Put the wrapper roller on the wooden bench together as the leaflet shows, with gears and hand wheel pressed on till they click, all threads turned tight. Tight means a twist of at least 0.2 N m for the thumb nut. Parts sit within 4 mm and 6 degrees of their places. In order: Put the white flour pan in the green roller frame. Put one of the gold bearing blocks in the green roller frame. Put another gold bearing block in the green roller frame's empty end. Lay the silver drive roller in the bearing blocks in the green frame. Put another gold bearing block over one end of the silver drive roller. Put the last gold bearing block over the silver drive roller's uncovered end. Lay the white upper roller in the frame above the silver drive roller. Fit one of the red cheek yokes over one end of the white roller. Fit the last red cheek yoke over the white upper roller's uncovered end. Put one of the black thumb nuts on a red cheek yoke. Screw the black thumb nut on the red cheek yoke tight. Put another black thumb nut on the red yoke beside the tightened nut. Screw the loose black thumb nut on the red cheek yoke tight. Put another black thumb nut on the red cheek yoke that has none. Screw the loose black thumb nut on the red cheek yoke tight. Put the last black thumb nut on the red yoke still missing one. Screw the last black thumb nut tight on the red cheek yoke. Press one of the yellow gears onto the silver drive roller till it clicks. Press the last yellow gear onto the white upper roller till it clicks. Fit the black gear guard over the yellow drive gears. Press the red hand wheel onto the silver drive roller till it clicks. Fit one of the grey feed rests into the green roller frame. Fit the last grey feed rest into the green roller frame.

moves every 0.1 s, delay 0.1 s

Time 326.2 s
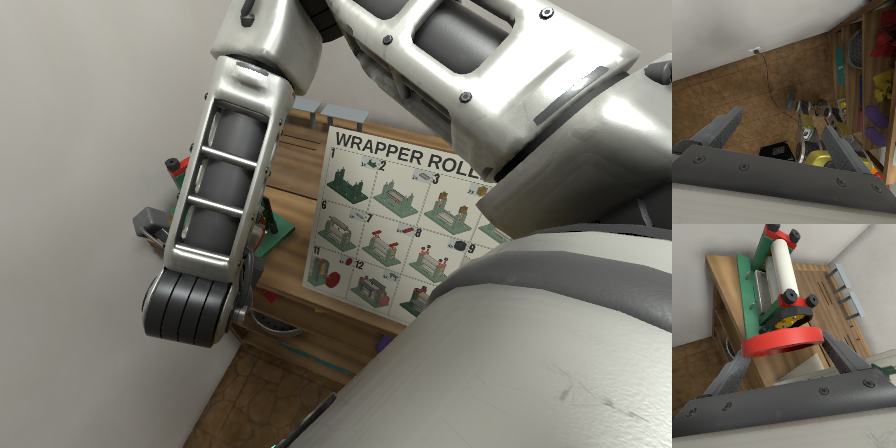C551 R464593318487563577548436560099e496512325 L406551224500600500576500565110e403501152 E460551

hold
R502505504
R505510507
R508515510
R509518513
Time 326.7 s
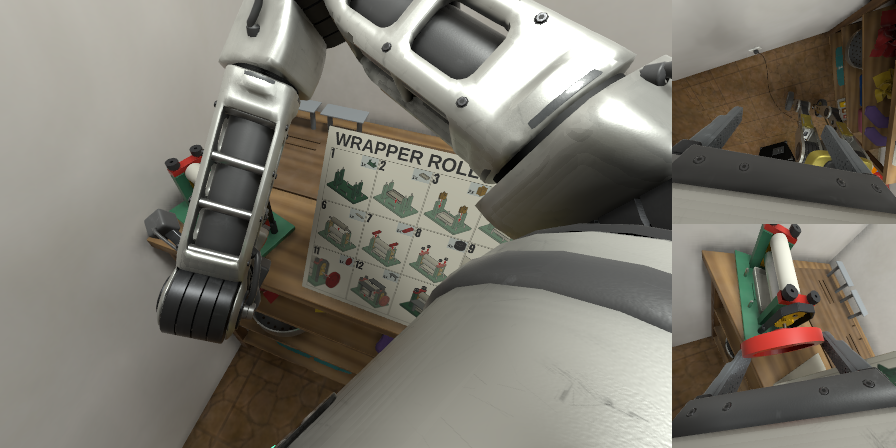C551 R465597321487563577548436560099e497514326 L406551224500600500576500565110e403501152 E460551

R510521514
R510521514
R511521514
R511521514e509515508
R509519513e513520510
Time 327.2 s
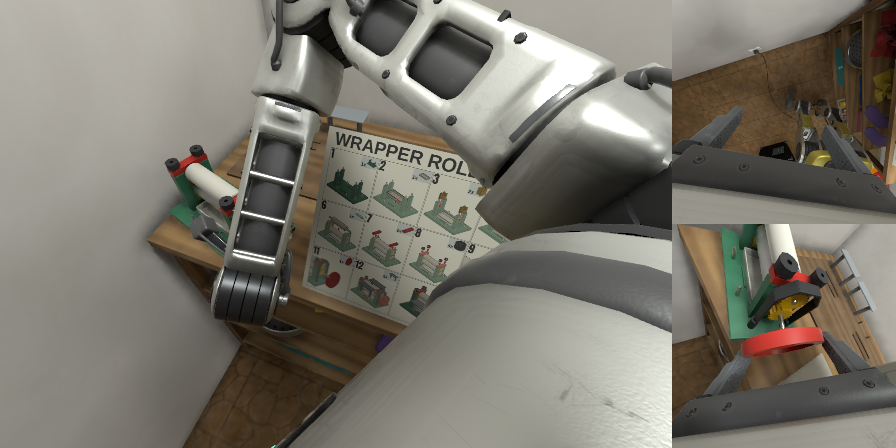C551 R471609329487563577548436560099e500521330 L406551224500600500576500565110e403501152 E460551

R507516512e513518509
R503511510e509510506
R499506508e505505503
R498502504e503505501
hold
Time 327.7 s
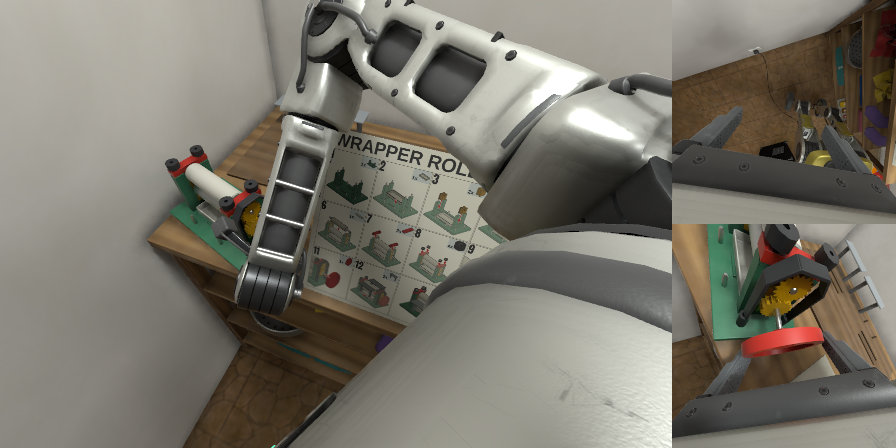C551 R472614333487563577548436560099e505527333 L406551224500600500576500565110e403502152 E460551

hold
hold
hold
R498500502
R496500503
R495500504
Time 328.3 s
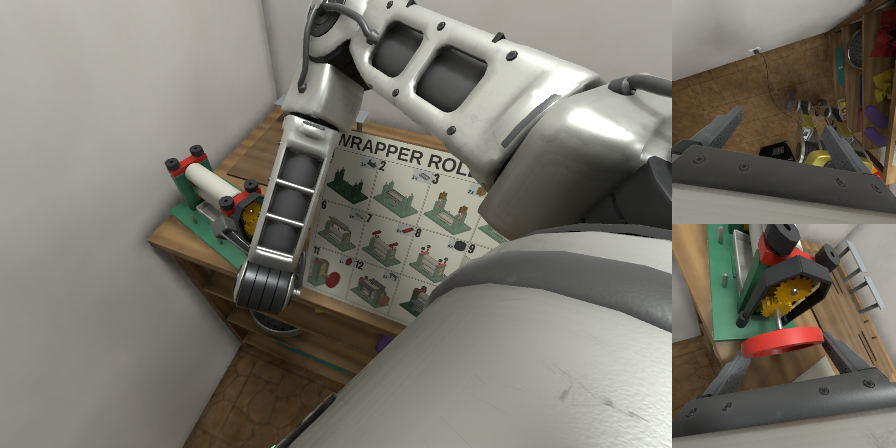C551 R472614334487563577548436560099e505527333 L406551224500600500576500565110e403501152 E460551

R495500503
R495499503
R495499503
R495500504e502503501
R495500504e505505503
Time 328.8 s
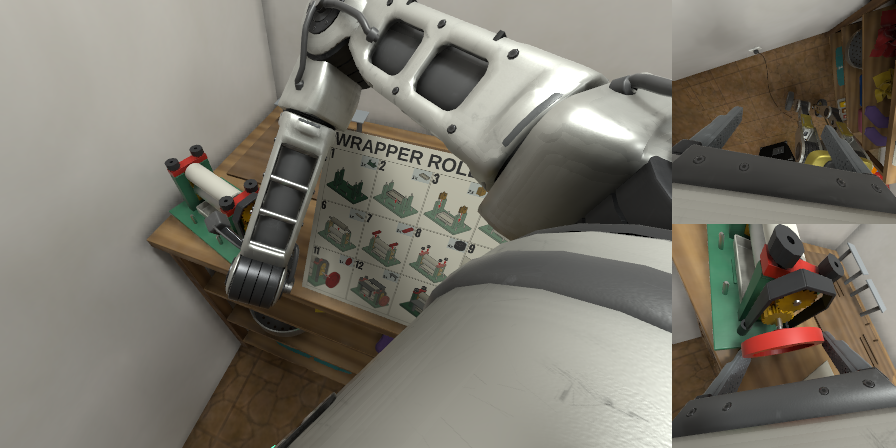C551 R469614336487563577548436560099e505527333 L406551224500600500576500565110e403501152 E460551

R497499503e505506503
R497499503e505505502
R496499503e504503502
R494499504
R493499505
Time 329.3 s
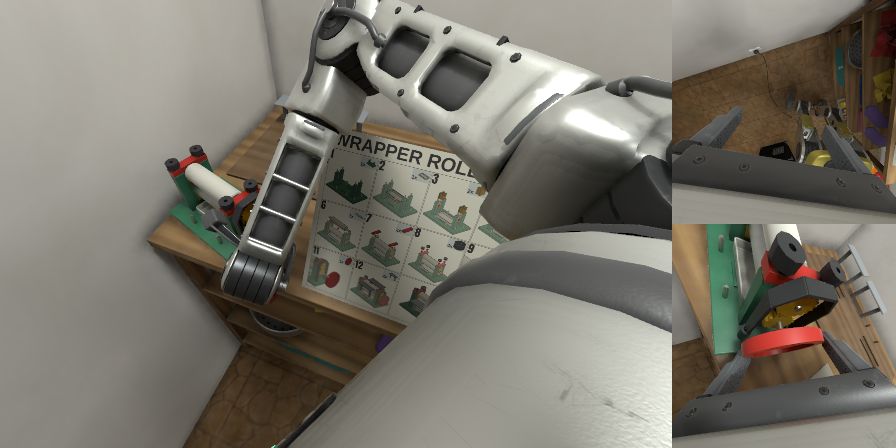C551 R468614337488563577548436560099e507529335 L406551224499600500576500565110e403501152 E460551

R492499506
R491499507
R490499508501499501500
R488499509
R487499510
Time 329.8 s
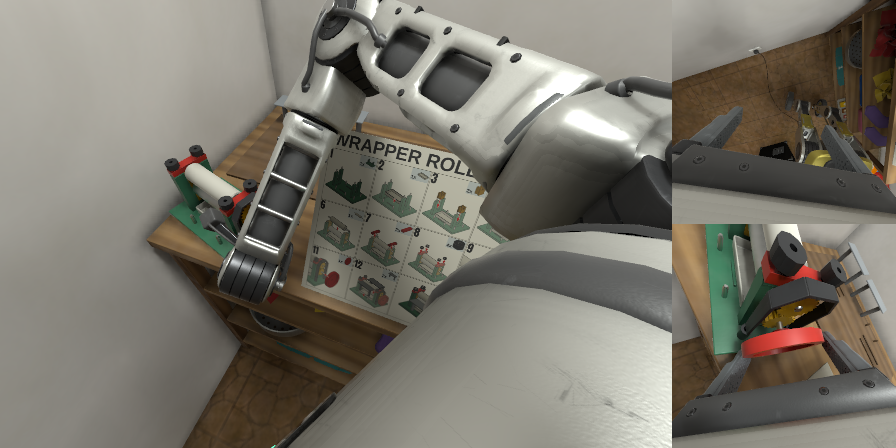C551 R468614337489564576548436560099e506529335 L406551224499600500576500565110e403501152 E460551

R499501501500500500500
R499500501501499501500
hold
hold
hold
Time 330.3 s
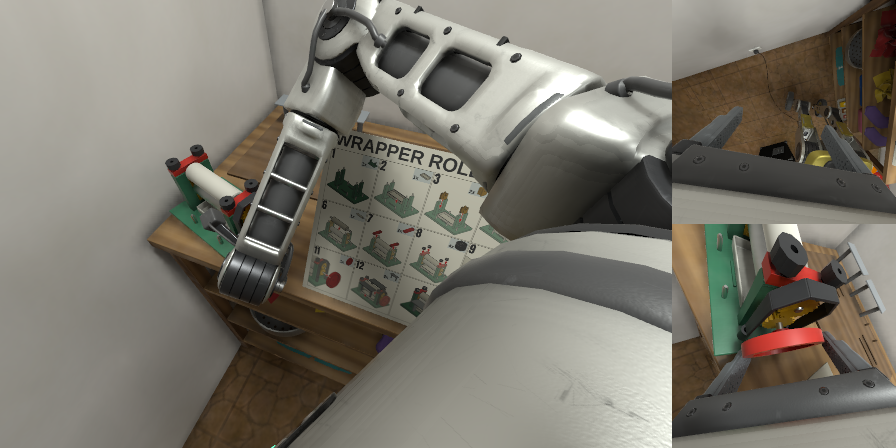C551 R468614337489563577548436560099e507529335 L406551224500600500576500564110e403501152 E460551

hold
R499499500501498501500
R500499499
R501499499
R502499498
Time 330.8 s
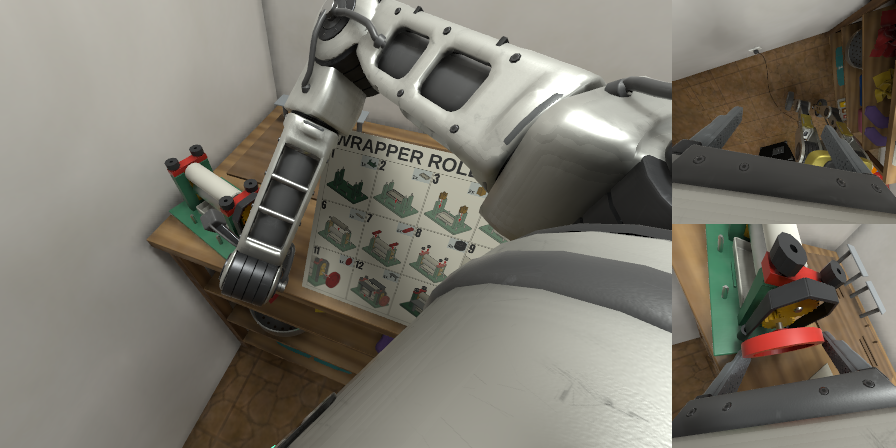C551 R468614337488563577548436560099e507529334 L406551224500600500576500565110e403501152 E460551

hold
R501499498
hold
hold
R500500500500499501511
R499499501501498501500
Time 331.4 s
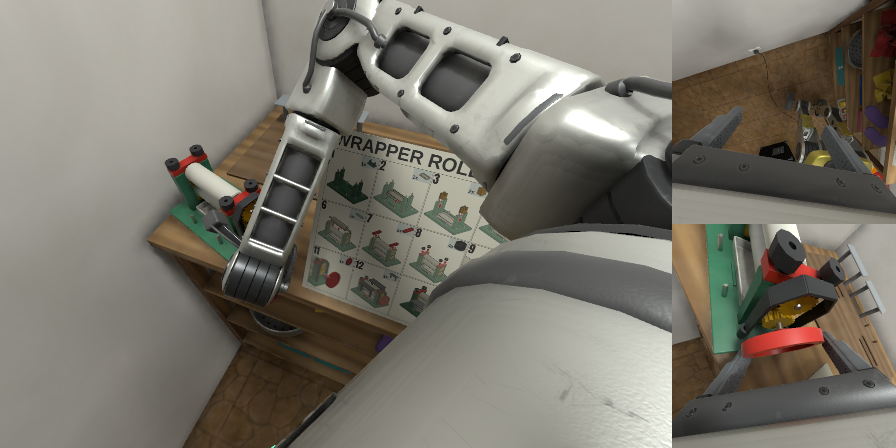C551 R469614336488563577548436560102e507529334 L406551224500600500576500565110e403501152 E460551

hold
R499499499
R500494494
R501487488
R502475488
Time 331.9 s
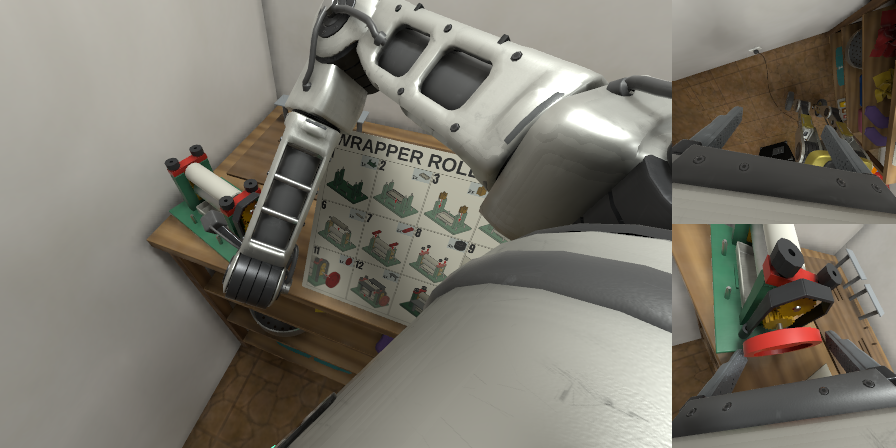C551 R468612335486562577547436560110e507528334 L406551224500600500576500565110e403501152 E460551

R501464492
R501460496
R500461499
R500468500
R500478500
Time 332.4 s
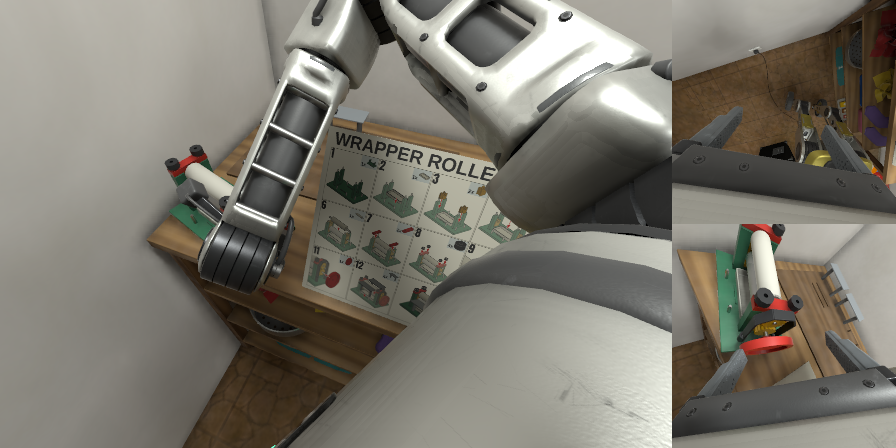C551 R469592332486562577547436560110e511514335 L406551224500600500576500565110e403501152 E460551

R500489500
hold
hold
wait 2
B500500501
B500500511
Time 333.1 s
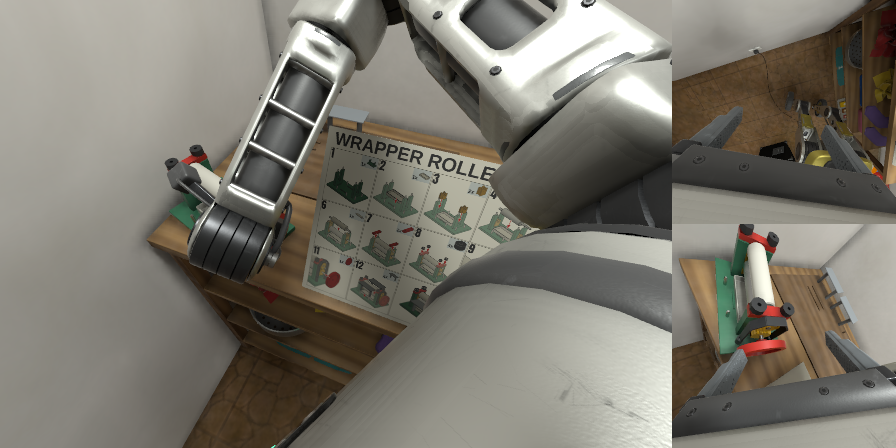C551 R469589332486562577547436560110e512512335 L406551224500600500576500565110e403501152 E460551

B500500528
R499499500 L500500499 B500500545
B500500554
R499500500 L500500499 B500500554
B500500545
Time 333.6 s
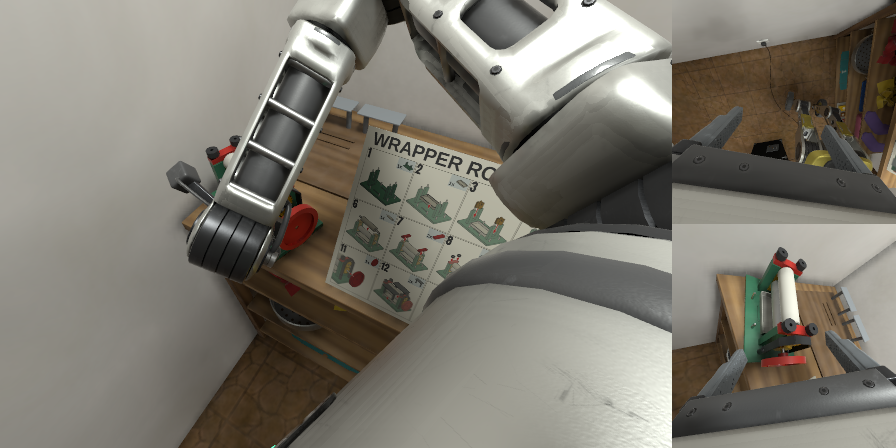C551 R469589332486562577547436560110e512512335 L406551224500600500576500565110e403502152 E460551

R500500500 B500500528
L500500501
R501500501
hold
hold
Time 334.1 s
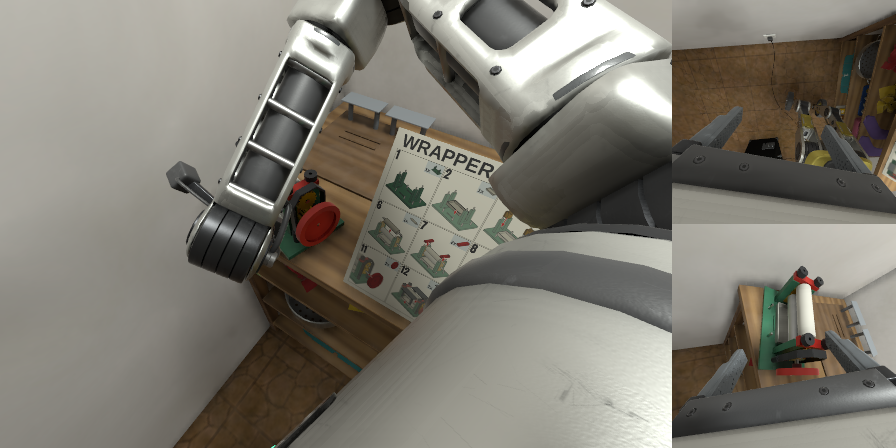C551 R469589332486562577547436560110e512512335 L406551224500600500576500564110e403501152 E460551

hold
R505497509498507507460
R510494520496515516460
R516491530495522524460
R520490536494527529460
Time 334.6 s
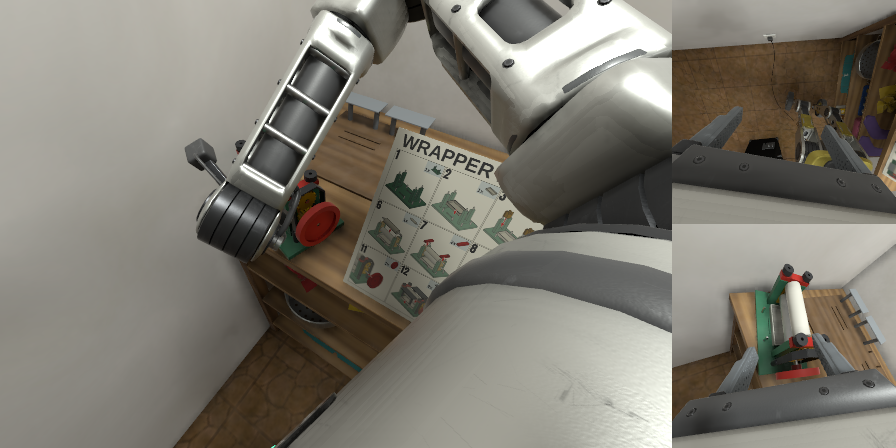C551 R473586339488563577570451551067e523512339 L406551224500600500576500565110e403501152 E460551

R523490539494531532467
R525491540494533533500
R526492539494533534500
R527494538495533533500
R528496537496534533500
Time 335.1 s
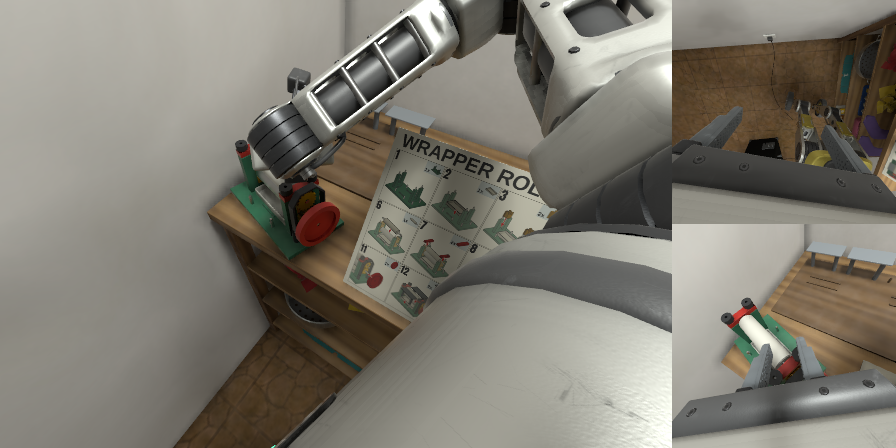C551 R486582361494567574599510498034e552518341 L406551224500600500576500565110e403502152 E460551

R528498536497534533500
R530499535497535533500
R531500534498535532500
R532502533498535532500
R532504532499535532500
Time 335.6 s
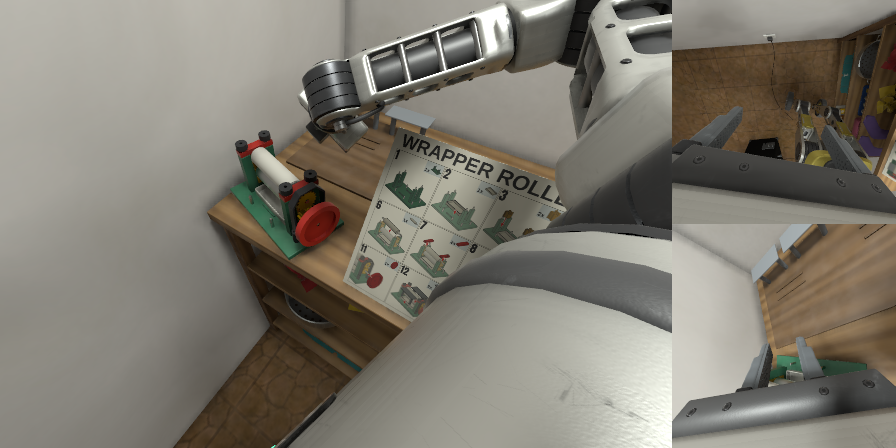C551 R503582380501569572555560442034e572525336 L406551224500600500576500565110e403502152 E460551

R533506531500535532500e522505489
R534508530500535532500
R536509529501536531500
R537511527501536531500
R537512526502536531500
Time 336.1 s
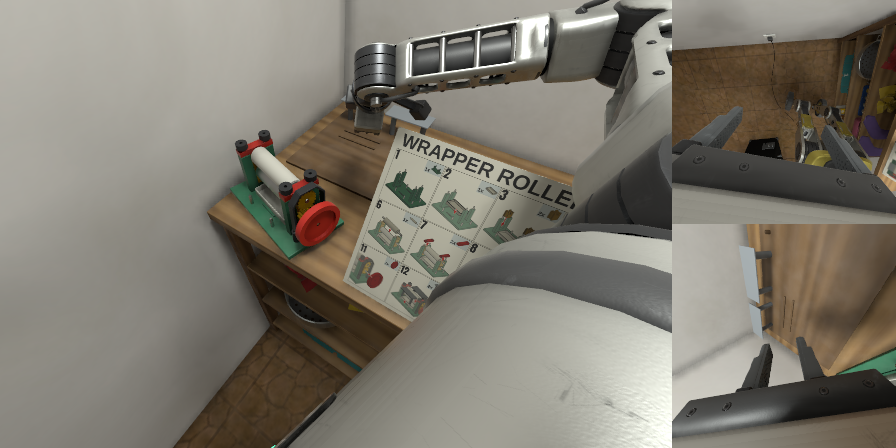C551 R522586396507572570469568433034e582528331 L406551224500600500576500565110e403501152 E460551

R538514526503537531500
R539516525503537530500
R540517524503537530500
R541519523504537530500
R542523522505537529500
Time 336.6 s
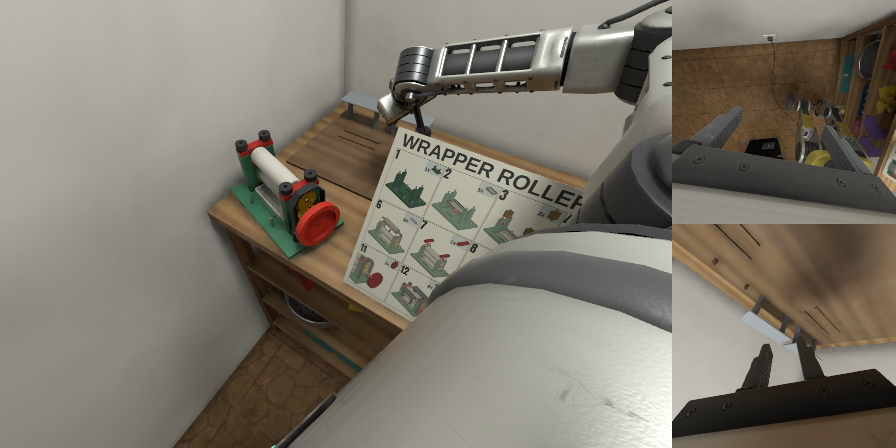C551 R543595410513574566407532483034e587530328 L406551224500600500576500565110e403501152 E460551

R538530519505533525500
R532535515505528521500e493505505
R520532509503518514500e491505506
R509525504502508506500e491505506
R502515500501503502500
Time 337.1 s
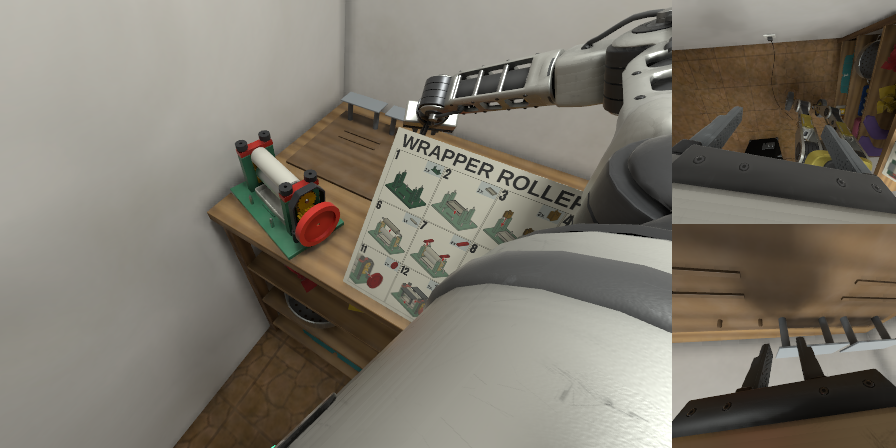C551 R558611416517574565403500525034e583534330 L406551224500600500576500565110e403502152 E460551

hold
R500500500
hold
R500500501
R501504506499498500500
R503509512499496499500
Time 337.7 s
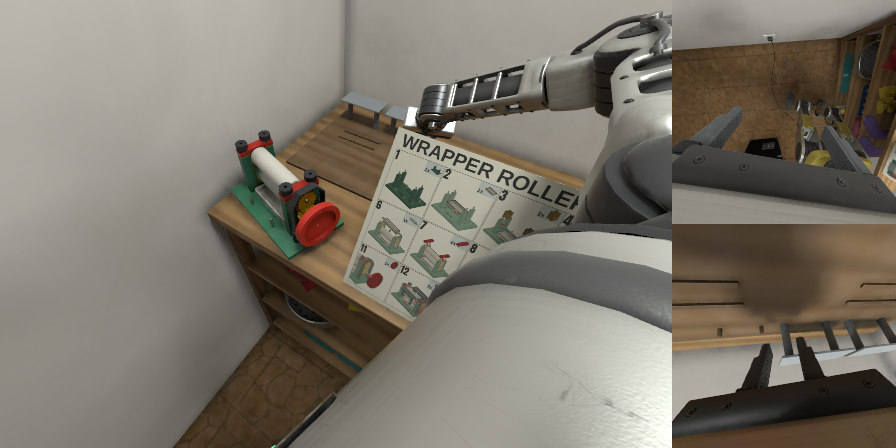C551 R558613418517574565403500525034e582534331 L406551224500600500576500565110e403502152 E460551

R504515516
R504519517500499500500
R504519517
R504518516
R503515513
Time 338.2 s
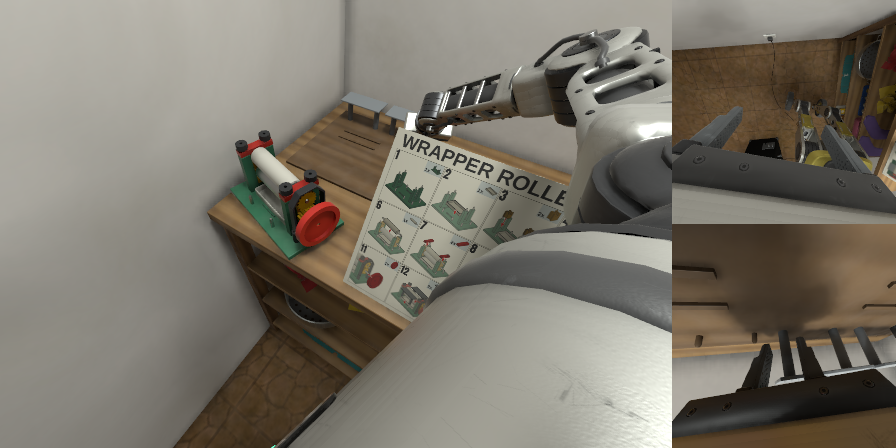C551 R560623426515575565403500523034e572540335 L406551224500600500576500565110e403501152 E460551

R502511510
R501505505
hold
R500500500
hold
R500500500500500500466
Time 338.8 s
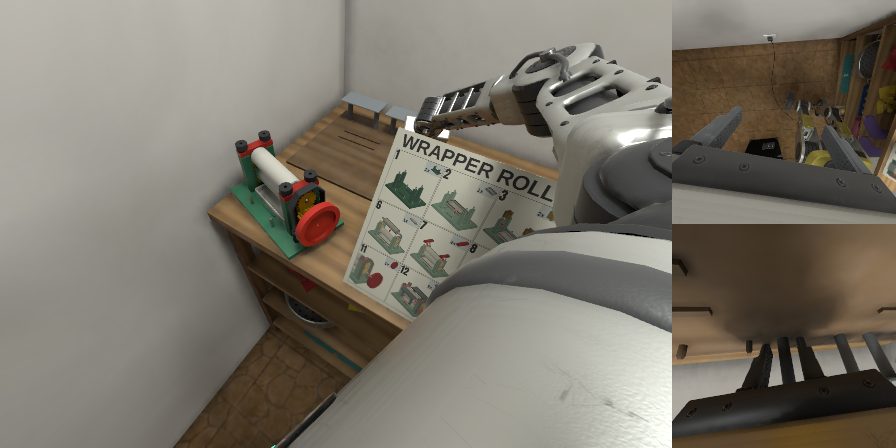C551 R561626429515575565403500523034e568543336 L406551224500600500576500565110e403501152 E460551

hold
R500499500
hold
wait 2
R500498500
R500491500
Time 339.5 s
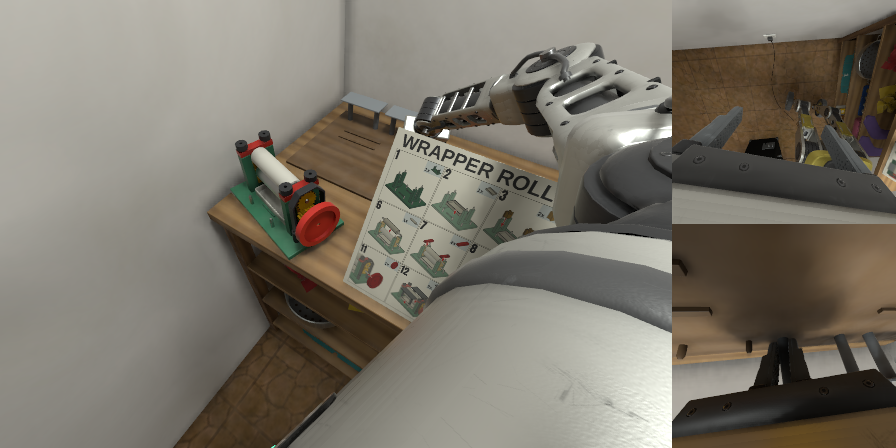C551 R561625429515575565403501523014e568543336 L406551224500600500576500565110e403501152 E460551

R498483499
R488478491499500500500
R477476481499502500500
R466477472500503500500
R459480467500504500500
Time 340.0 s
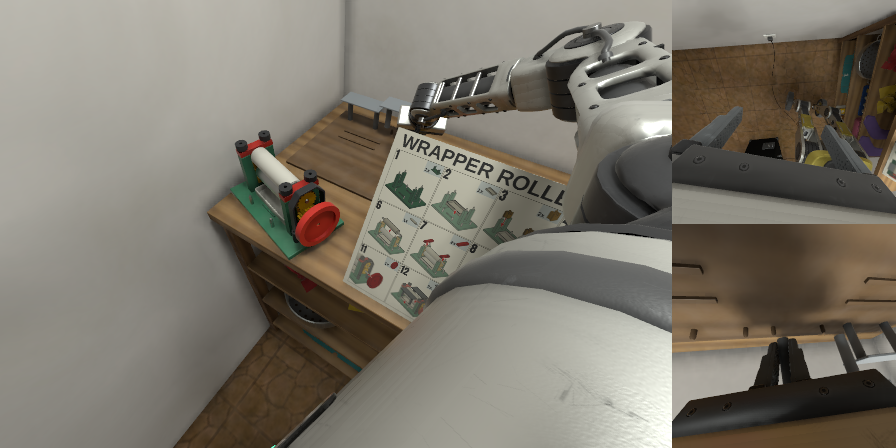C551 R552614422517575564403501525014e575536334 L406551224500600500576500565110e403501152 E460551

R456482465500504500500e502491500
R455483464500504500500e494492504
R455483463500505500500
R455483463500505501500
R454484463500504500500
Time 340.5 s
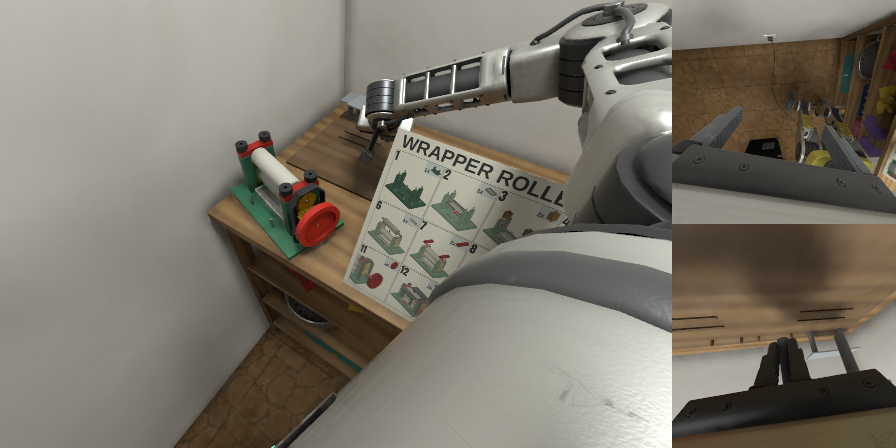C551 R528605402522575563405500532014e573533336 L406551224500600500576500565110e403502152 E460551

R454483464500504500500
R454483463499504500500e471497511
R455483463499504500500e467495511
R456483463500504500500e463495510
R455483464500504500500
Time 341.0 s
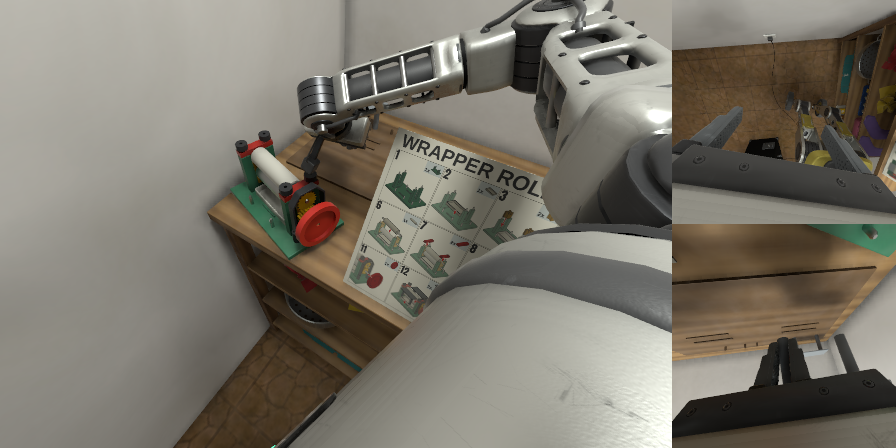C551 R504595382526575561408501539014e557531341 L406551224500600500576500565110e403501152 E460551

R455482464500504500500
R455483464500504500500
R456483464501504500500
R456485464500504500500e447488497
R455493464500504500500e443479491 Le500500501
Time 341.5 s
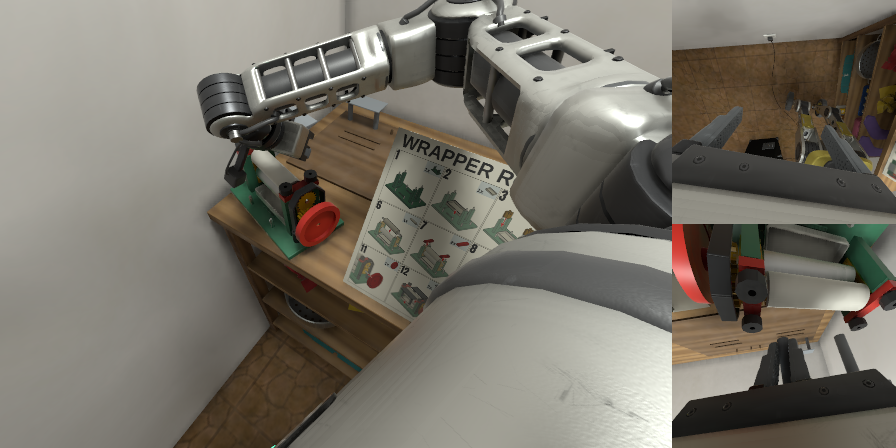C551 R479587362531575558411501546014e531529342 L406551224500600500576500565110e403501152 E460551

R458506466501504500500e442482486
R470528476501503500500e457504487
R484546487e473524490
R494554495e486531493
R498550498e489527493
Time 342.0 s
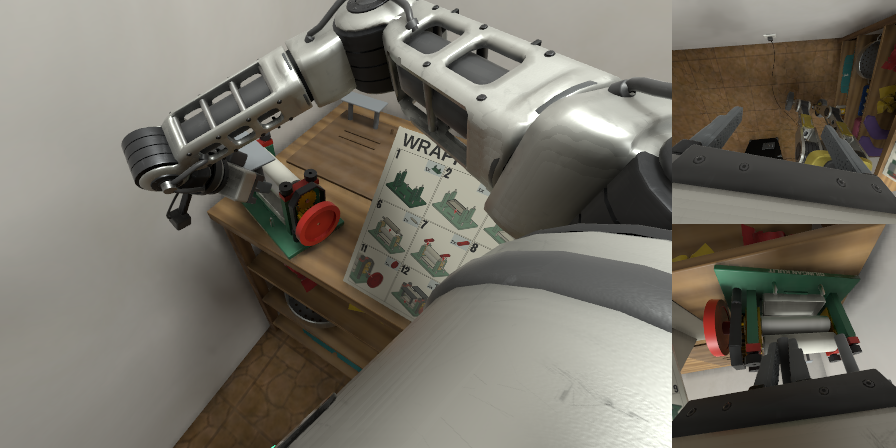C551 R466603351534574558414501550014e511533336 L406551224500600500576500565110e403501152 E460551

R500539499500500501500
R501527500
R500514501
hold
hold
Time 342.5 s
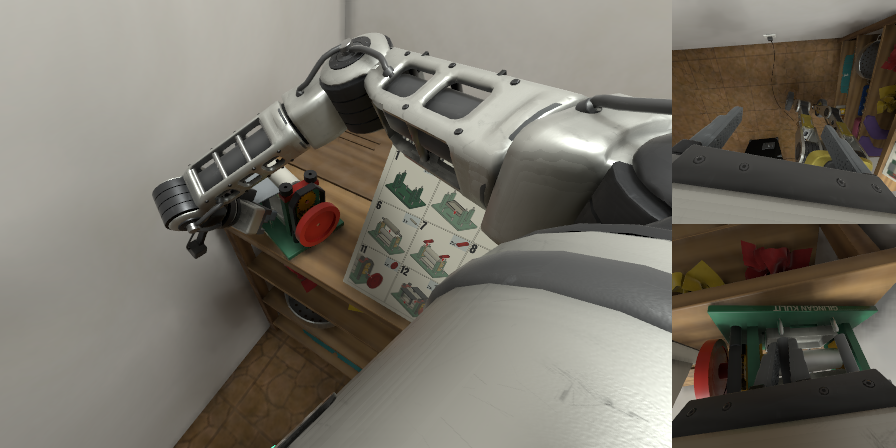C551 R466616351534575557414500550014e509540334 L406551224500600500576500565110e403502152 E460551

hold
R501504500
R501510500
R501513500
R500514500
R500513500
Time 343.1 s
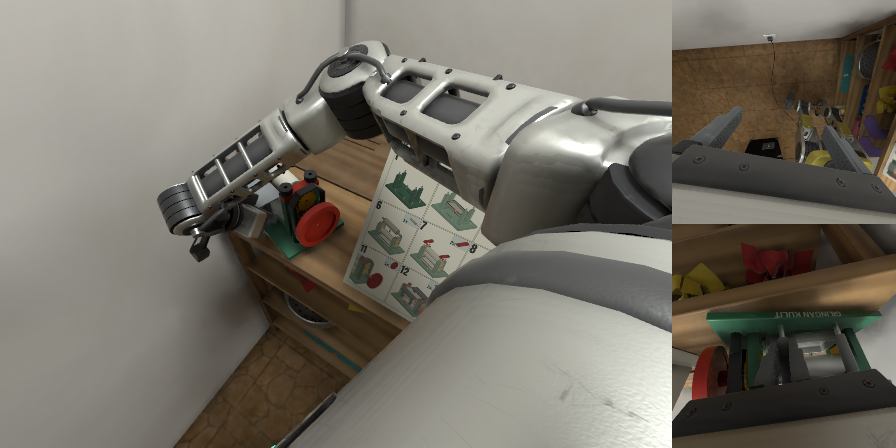C551 R466620351534575558414500550014e508543333 L406551224500600500576500565110e403502152 E460551

R500511499
R500506500
hold
hold
R500499500500500500520
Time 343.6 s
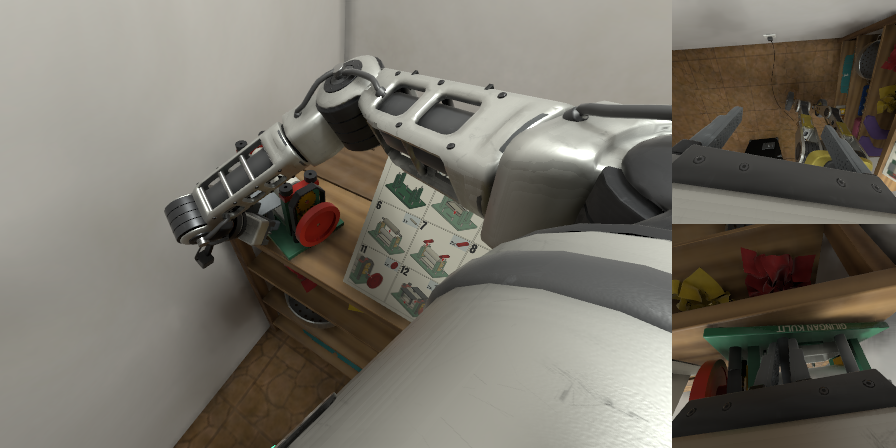C551 R466624351534575557414500550014e508545332 L406551224500600500576500565110e403502152 E460551

hold
hold
R500499498
R496492493
R492482487
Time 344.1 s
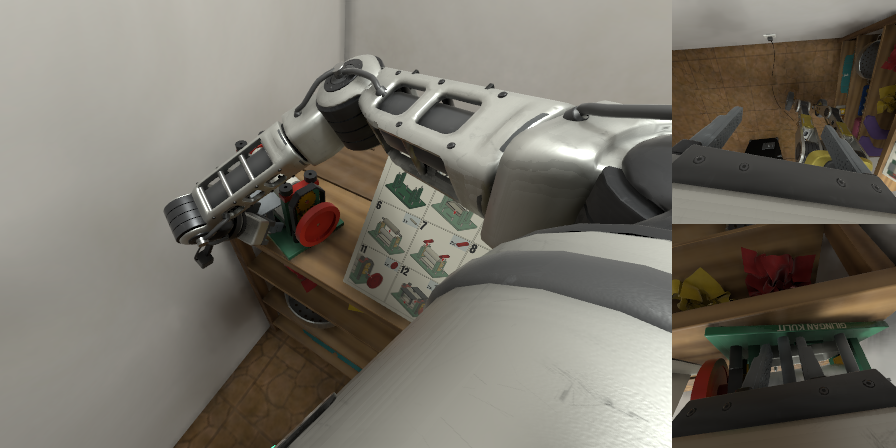C551 R465623350534575557414500550034e507545332 L406551224500600500576500565110e403502152 E460551

R488471480
R486461476
R490450482
R498444493e504467506
R513448510500501500500e515458510 Le501499500
